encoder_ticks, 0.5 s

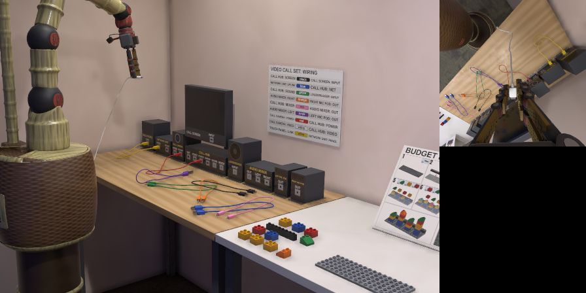R joints -22 2 12 95 -10 67 70, 538 161 1245, 13 -12 -98, 70 71 0, 18. Torso joints 252. Base. Camera -859 -1937 1451, 66 72 -21, 74 -68 0
1795,2066,2189,3126,1935,2812,2850,18,252,0,0,2048

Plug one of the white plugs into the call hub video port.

1901,2123,2276,3172,1935,2579,2619,0,252,0,0,2048
